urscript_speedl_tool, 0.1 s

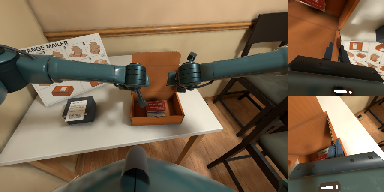R 155 364 435, 11 72 68, 99 0 -16, 2. L -52 365 426, -13 73 67, -98 0 -18, 21. Base. Head -3 46. Camera 529, 0 72 70, 100 0 0

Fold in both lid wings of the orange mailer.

speedl(in_tool([0.000, -0.005, -0.011, 0.00, 0.00, 0.00]), a=5) # right
rq_move(255) # right
speedl(in_tool([-0.005, 0.054, -0.005, 0.74, 0.03, 0.79]), a=5) # left
rq_move(180) # left
set_base([0.000, 0.000, 0.00])
set_head([0.00, 0.00])
